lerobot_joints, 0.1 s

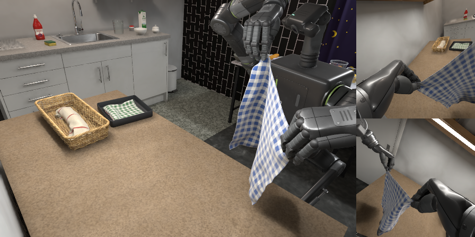R joints 141 8 -76 81 92 -85 66, 433 109 449, 12 19 -97, 94 28 17, 0, tips 14 40 125, 21 49 125, 4 48 126, -13 47 122, -28 49 110. L joints 147 56 -129 67 -28 67 157, 560 337 340, -2 -44 -90, -85 48 -22, 0, tips 13 -39 126, 20 -51 126, 4 -48 126, -13 -47 122, -28 -49 109. Torso joints 196. Base. Camera 937 552 603, -42 -76 -50, -88 47 4
{"right_j1.pos": 141.4, "right_j2.pos": 7.9, "right_j3.pos": -75.8, "right_j4.pos": 81.1, "right_j5.pos": 92.1, "right_j6.pos": -85.4, "right_j7.pos": 66.4, "right_grip.pos": 0, "right_thumb_x.pos": 13.7, "right_thumb_y.pos": 39.6, "right_thumb_z.pos": 125.2, "right_index_x.pos": 20.6, "right_index_y.pos": 49.1, "right_index_z.pos": 125.1, "right_middle_x.pos": 4.2, "right_middle_y.pos": 47.7, "right_middle_z.pos": 125.8, "right_ring_x.pos": -12.7, "right_ring_y.pos": 46.9, "right_ring_z.pos": 121.7, "right_little_x.pos": -27.7, "right_little_y.pos": 48.9, "right_little_z.pos": 109.6, "left_j1.pos": 147.4, "left_j2.pos": 56.0, "left_j3.pos": -128.5, "left_j4.pos": 66.7, "left_j5.pos": -28.0, "left_j6.pos": 67.3, "left_j7.pos": 157.0, "left_grip.pos": 0, "left_thumb_x.pos": 12.5, "left_thumb_y.pos": -38.7, "left_thumb_z.pos": 125.5, "left_index_x.pos": 20.1, "left_index_y.pos": -50.5, "left_index_z.pos": 125.7, "left_middle_x.pos": 3.6, "left_middle_y.pos": -47.7, "left_middle_z.pos": 125.6, "left_ring_x.pos": -12.5, "left_ring_y.pos": -46.6, "left_ring_z.pos": 121.8, "left_little_x.pos": -27.8, "left_little_y.pos": -48.8, "left_little_z.pos": 108.8, "t1.pos": 195.7, "forward.pos": 0.0, "left.pos": 0.0, "turn_left.pos": 0.0}

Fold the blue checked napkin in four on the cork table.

{"right_j1.pos": 143.2, "right_j2.pos": 4.6, "right_j3.pos": -77.9, "right_j4.pos": 79.9, "right_j5.pos": 91.4, "right_j6.pos": -88.4, "right_j7.pos": 72.6, "right_grip.pos": 0, "right_thumb_x.pos": 16.9, "right_thumb_y.pos": 57.3, "right_thumb_z.pos": 119.0, "right_index_x.pos": 19.6, "right_index_y.pos": 38.7, "right_index_z.pos": 121.8, "right_middle_x.pos": 4.7, "right_middle_y.pos": 42.7, "right_middle_z.pos": 123.1, "right_ring_x.pos": -12.7, "right_ring_y.pos": 47.1, "right_ring_z.pos": 121.7, "right_little_x.pos": -27.7, "right_little_y.pos": 48.8, "right_little_z.pos": 109.6, "left_j1.pos": 147.9, "left_j2.pos": 57.1, "left_j3.pos": -125.8, "left_j4.pos": 66.5, "left_j5.pos": -33.2, "left_j6.pos": 66.8, "left_j7.pos": 158.0, "left_grip.pos": 0, "left_thumb_x.pos": 16.3, "left_thumb_y.pos": -58.0, "left_thumb_z.pos": 118.9, "left_index_x.pos": 19.5, "left_index_y.pos": -39.1, "left_index_z.pos": 121.6, "left_middle_x.pos": 3.9, "left_middle_y.pos": -43.3, "left_middle_z.pos": 123.5, "left_ring_x.pos": -12.5, "left_ring_y.pos": -46.5, "left_ring_z.pos": 121.8, "left_little_x.pos": -27.7, "left_little_y.pos": -48.7, "left_little_z.pos": 108.7, "t1.pos": 195.7, "forward.pos": 0.0, "left.pos": -0.1, "turn_left.pos": 0.0}
